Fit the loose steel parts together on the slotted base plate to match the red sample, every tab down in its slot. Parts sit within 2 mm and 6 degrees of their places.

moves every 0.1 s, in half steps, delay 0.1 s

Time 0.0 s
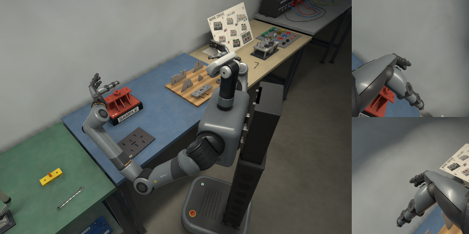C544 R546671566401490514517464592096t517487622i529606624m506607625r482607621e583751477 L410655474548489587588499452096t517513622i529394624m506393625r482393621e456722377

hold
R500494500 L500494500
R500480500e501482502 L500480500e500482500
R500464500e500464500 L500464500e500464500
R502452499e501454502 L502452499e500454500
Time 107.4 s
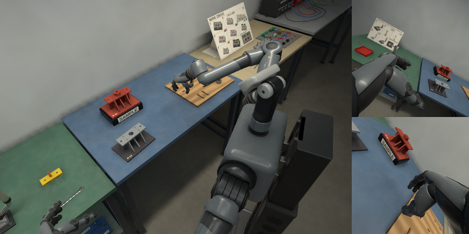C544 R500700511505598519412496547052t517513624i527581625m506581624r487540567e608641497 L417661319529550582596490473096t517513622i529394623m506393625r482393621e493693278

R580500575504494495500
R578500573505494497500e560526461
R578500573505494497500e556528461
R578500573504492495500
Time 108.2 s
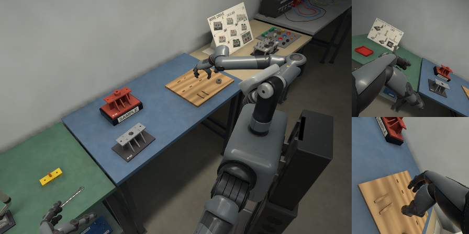C544 R534700544508596527407497537052t517513624i527581625m506581624r487540567e632649481 L417661319528550582596490473096t517513622i529394623m506393625r482393621e493692278

R578502573505492497500e515510483
R578504573505492497500e510506489
R572514567505494497500e506508494
R566530562505494497500e502506499
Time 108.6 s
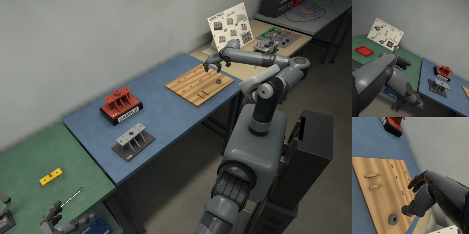C544 R551700560508595530405498532052t517513624i527581625m506581624r487540567e635652477 L417661319528550582596490473096t517513622i529394623m506393625r482393621e493693278

R555548552e496496505
R541562540503496498500e489484512
R529570526e485478514
R518570512e486478511
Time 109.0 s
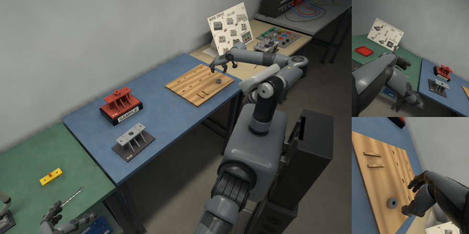C544 R562712570509594533404499529052t517513624i527581625m506581624r487540567e634651479 L417661319528550582596490473096t517513622i529394623m506393625r482393621e493692278

R509556506
R504538502
R500520500
hold
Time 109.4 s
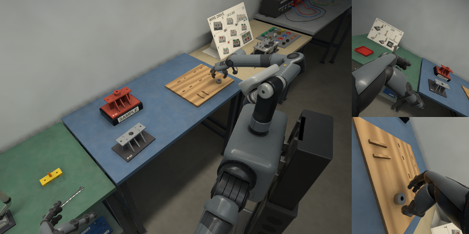C544 R564722572509594533404499529052t517513624i527581625m506581624r487540567e631648481 L417661319528550582596490473096t517513622i529394623m506393625r482393621e493693278

R500502500
hold
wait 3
R499500498
hold
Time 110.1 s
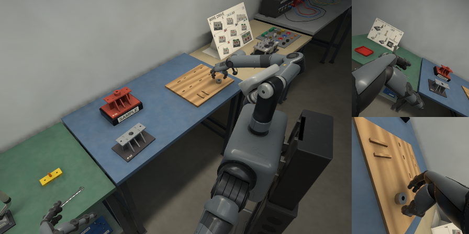C544 R564723572509594533404499529052t517513624i527581625m506581624r487540567e631648482 L417661319528550582596490473096t517513622i529394623m506393625r482393621e493693278

hold
hold
R499508503
R501516504502500499500
R501526504
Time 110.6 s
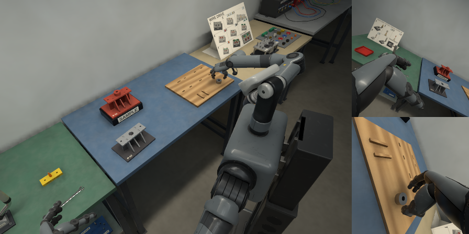C544 R563724572509594533404499529052t517513624i527581625m506581624r487540567e631648482 L417661319528550582596490473096t517513622i529394623m506393625r482393621e493693278

R501532502t500503500i500497500m500497500e484486513
R500528500t500505500i500495500m500495500e486488511
R500522500t500505500e489494509
R500510500501500502500t500504500i500495500m500495500
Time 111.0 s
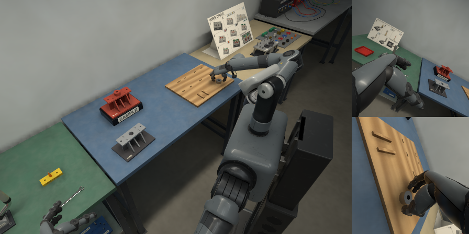C544 R564730572510594534404500529047t517515624i526579625m506579624r487540567e628646484 L417661319528550582596490473096t517513622i529394623m506393625r482393621e493692278

Rt500504500i500495500m500495500
Rt500504500i500495500m500495500
Rt500504500i500495500m500495500
Rt500504500i499495500m500495500
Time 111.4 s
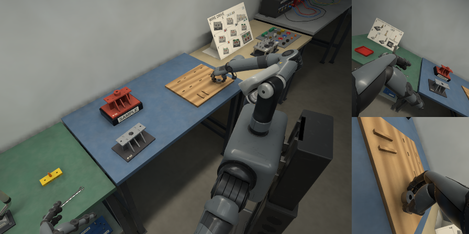C544 R563731572509593534404499529037t517520624i526573625m506572624r487540567e628646485 L417661319528550582596490473096t517513622i529394623m506393625r482393621e493692278

Rt500501500i499495500m500495500
Ri500499500m500499500
Rt501516497i499492498m500494498r500500498
Rt503532490i499486496m500487495r500500497
Rt504541484i498480494m500482492
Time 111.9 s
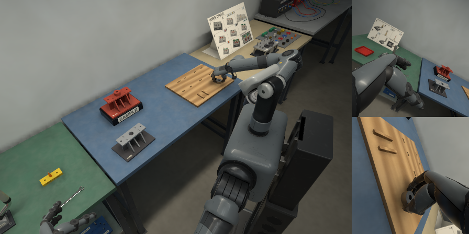C544 R563731572509593534404499529031t517521624i526570625m506569625r487540567e628646485 L417661319528550582596490473096t517513622i529394623m506393625r482393621e493693278

R500496500t504538484i498480493r500500497
R498490501t504533488i498481494m500482493r500500497
R498480501t503528491i499484495m500484494r500500497
R500472500t504532489i499482495m500483493r500500497
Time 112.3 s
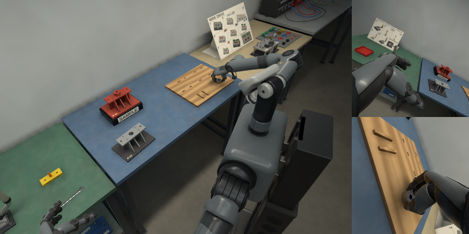C544 R563730572509594534404499529028t517524623i526569625m506569625r487540563e628646484 L417661319528550582596490473096t517513622i529394623m506393625r482393621e493693278

R500468500t504536486i498480494m500481492r500500497
R500466500t505539483i498478493m500479491
R497474499r500501498
R500484500r500501498
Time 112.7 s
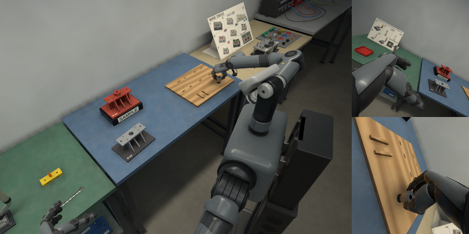C544 R564724572509593534404499529028t517524623i525569625m506568625r487540559e630646482 L417661319528550582596490473096t517513622i529394623m506393625r482393621e493692278

hold
hold
Rr500501499
hold
R499496498
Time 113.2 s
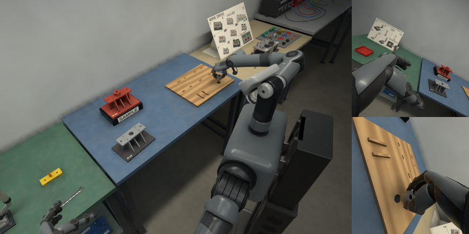C544 R563722572509593534404499529028t517525623i525569625m506568625r487542557e630646482 L417661319528550582596490473096t517513622i529394623m506393625r482393621e493692278

R499488498
R499478498
R498458497
R493440493
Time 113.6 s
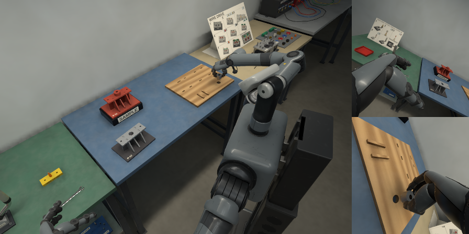C544 R563719572509593534404499529028t517525623i525569625m506568625r486542557e631646481 L417661319528550582596490473096t517513622i529394623m506393625r482393621e493692278

R487428487
R478426481
R465430468e510502489
R456438457e508502490
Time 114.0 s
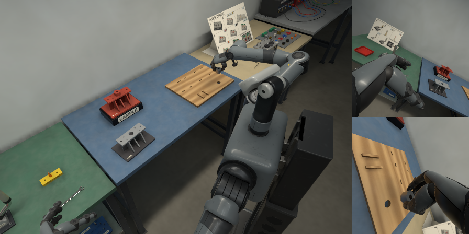C544 R560704569509593534404499529028t517525623i525569625m506568625r486542556e633645478 L417661319528550582596490473096t517513622i529394623m506393625r482393621e493692278

R445450448e502500496
R436466439
R428480433
R424492428
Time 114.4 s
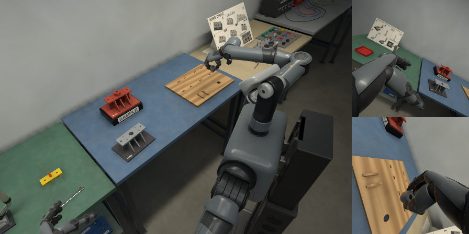C544 R547695557509593534404499529028t517525623i525569625m506568625r486542556e634645477 L417661319528550582596490473096t517513622i529394623m506393625r482393621e493692278

R420498425
R422500424e481500522
R422498424
R422498427498500501500
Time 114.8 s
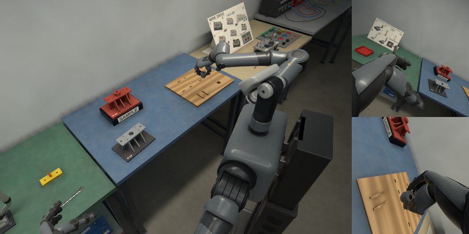C544 R530694540509594534404499529028t517525623i525569625m506568625r486542556e632643479 L417661319528550582596490473096t517513622i529394623m506393625r482393621e493692278

R423500426
R423500426
R423498426
R422498427498498501500
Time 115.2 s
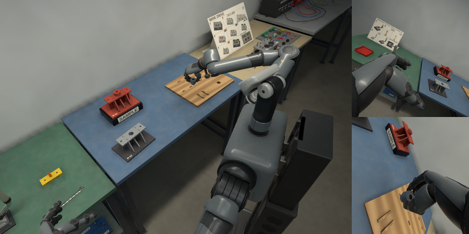C544 R514695524509594533404499529028t517525623i525569625m506568625r486542556e624641487 L417661319528550582596490473096t517513622i529394623m506393625r482393621e493692278

R422498427
R422498427
R423500426
R422500424
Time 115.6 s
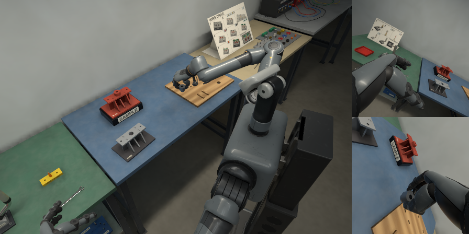C544 R497694508508594532404499528028t517525623i525569625m506568625r486542556e609640496 L417661319528550582596490473096t517513622i529394623m506393625r482393621e493692278

R423498426e403492527
R423498426
R422496427
R422500424498500501500
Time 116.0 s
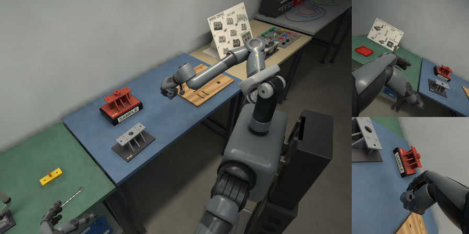C544 R480695492508594532404499528028t517525623i525569625m506568625r486542556e588639502 L417661319528550582596490473096t517513622i529394623m506393625r482393621e493693278

R422498427
R423498426e395494485
R423498426e395492475
R422498424e396496468
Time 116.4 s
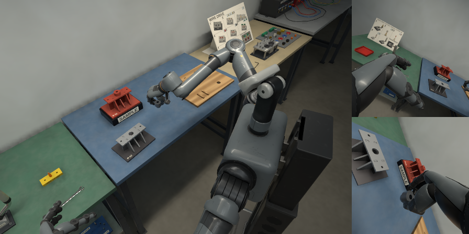C544 R463695476508595531404499529028t517525623i525569625m506568625r486542556e564638501 L417661319528550582596490473096t517513622i529394623m506393625r482393621e493693278

R420498425e402500463
R422498427499500503500e407502456
R423498426e412504450
R423500426499498503500e415506443
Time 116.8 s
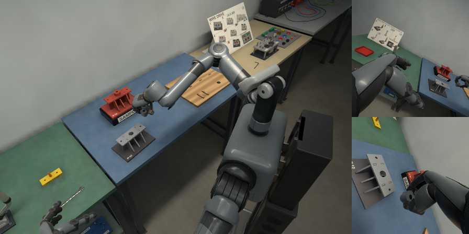C544 R446695459508595531404499529028t517525623i525569625m506568625r486542556e543638493 L417661319528550582596490473096t517513622i529394623m506393625r482393621e493693278

R428510430e424512442
R436522439e435518444
R457540459e452526460
R477552479e472528480
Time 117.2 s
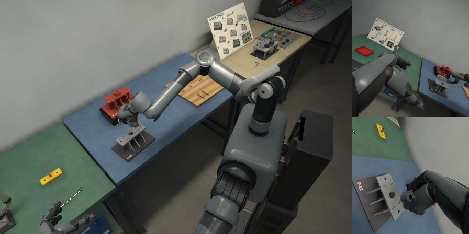C544 R432698445508595531404499528028t517525623i525569625m506568625r486542556e526640480 L417661319528550582596490473096t517513622i529394623m506393625r482393621e493693278

R492546495e490520495
R499530503
R503512501
hold
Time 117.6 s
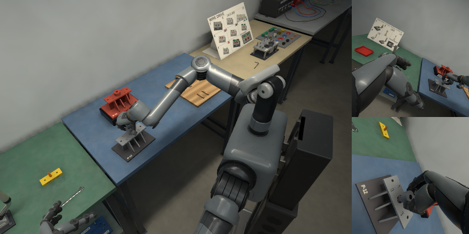C544 R430707443507595531404498528028t517525623i525569625m506568625r486542556e522645477 L417661319528550582596490473096t517513622i529394623m506393625r482393621e493693278

hold
hold
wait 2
R501500502500502500500
R501502502498504501500
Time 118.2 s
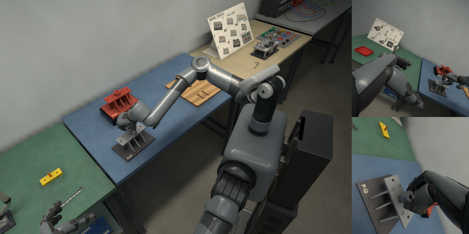C544 R430707443507595531404498528028t517525623i525569625m506568625r486542556e522645477 L417661319528550582596490473096t517513622i529394623m506393625r482393621e493693278

R501502502498506501500
R501504502498506501500
R500508500
R500510500500502500500
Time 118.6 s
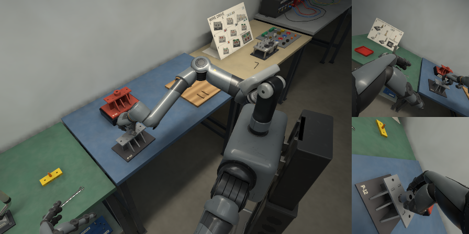C544 R430708444508595529405498532028t517525623i525569625m506568625r486542556e522646477 L417661319528550582596490473096t517513622i529394623m506393625r482393621e493693278

R500510500
R500512500
R500512500
R500512500
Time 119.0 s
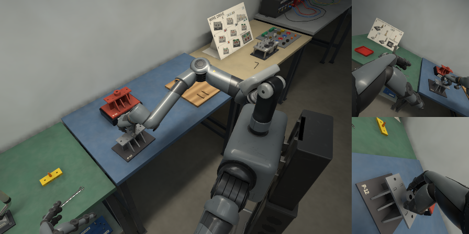C544 R430711444508595529405498532028t517525623i525569625m506568625r486542556e522647477 L417661319528550582596490473096t517513622i529394623m506393625r482393621e493693278

R500510500
R500508500
hold
hold
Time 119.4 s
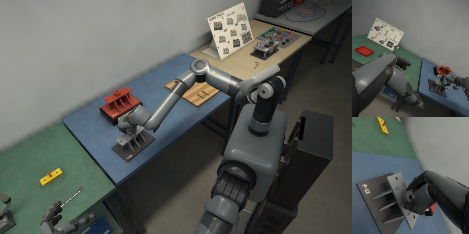C544 R430713444508595529405498532028t517525623i525569625m506568625r486542556e521649477 L417661319528550582596490473096t517513622i529394623m506393625r482393621e493692278

hold
R501504502t502521494i499489497m500489496
Rt500501500i500500501m500499500
Rt500499500i500501500m500501500
Rt500499500i500501500m500502500
Rt500499500i500502500m500502500
Rt500498500i500503500m500502500
Rt500492500i501509500m500507500r500499504
Rt500490500i501514500m500509500r500499505
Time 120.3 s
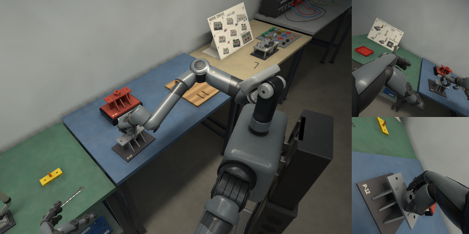C544 R430713444507595529405498532034t517521624i526571625m506571625r486542556e521649477 L417661319528550582596490473096t517513622i529394623m506393625r482393621e493693278

Rt500493500i501514499r500499505
Rt500498500i501511499r500499506
Ri500502500r500499505
Ri500496501
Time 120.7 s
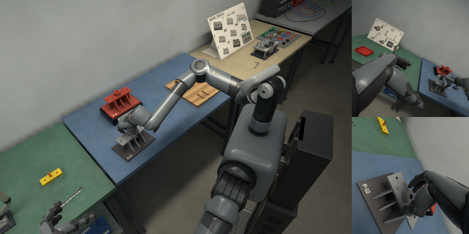C544 R430713444508595529405498532054t516513624i527585624m506580625r487541563e521649477 L417661319528550582596490473096t517513622i529394623m506393625r482393621e493693278

Ri499494501r500500502
hold
hold
hold
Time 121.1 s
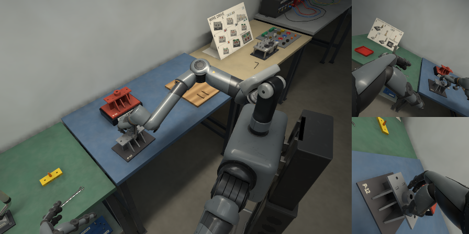C544 R430713444508595529405498532051t517513624i527581625m506580625r487540567e521649477 L417661319528550582596490473096t517513622i529394623m506393625r482393621e493692278

R500496500
R502486499
R500472500
R500456500
R503446501t500494500i501505500m500506500
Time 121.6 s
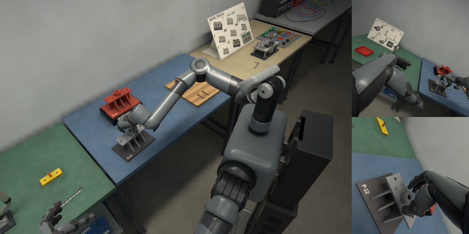C544 R430710444508595529405498532051t517513624i527580625m506580625r487540567e522648477 L417661319528550582596490473096t517513622i529394623m506393625r482393621e493693278

R510440501t500492500i501508500m500508500e511466502
R521438499e519462507
R536440496t500496500
R552446495
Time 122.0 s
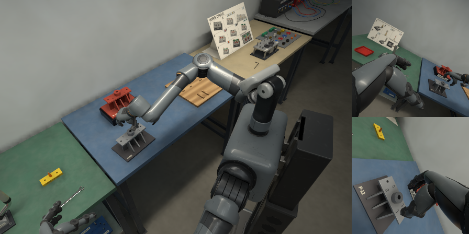C544 R432698444508595529405498532064t516507624i527587625m506587625r487540567e524641478 L417661319528550582596490473096t517513622i529394623m506393625r482393621e493693278

R564450496
R569460496
R563464495
R547474496e528478513
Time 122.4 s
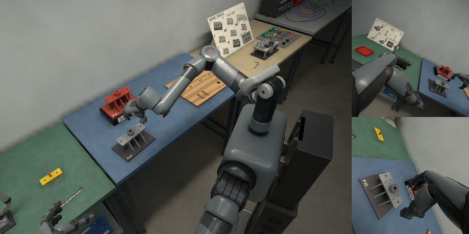C544 R445688443507595529405497532067t516505624i527588625m506588625r487540567e532636484 L417661319529550582596490473096t517513622i529394623m506393625r482393621e493693278

R532484498
R518490498
hold
hold
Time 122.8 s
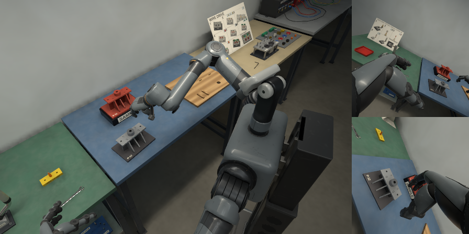C544 R452683442507595529405498532067t516505624i527588625m506588625r487540567e537632486 L417661319528550582596490473096t517513622i529394623m506393625r482393621e493692278

hold
hold
hold
hold
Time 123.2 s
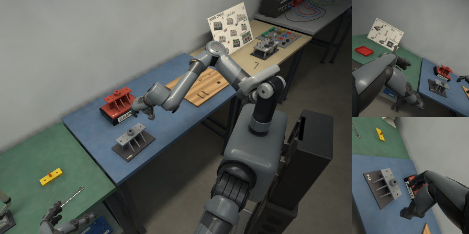C544 R452683442508595529405498532067t516505624i527588625m506588625r487540567e537632486 L417661319528550582596490473096t517513622i529394623m506393625r482393621e493693278

hold
hold
hold
hold
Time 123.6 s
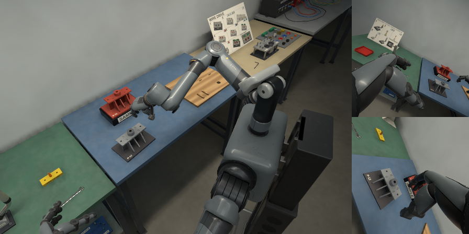C544 R452683442508595529405498532067t516505624i527588625m506588625r487540567e537632486 L417661319528550582596490473096t517513622i529394623m506393625r482393621e493692278

done
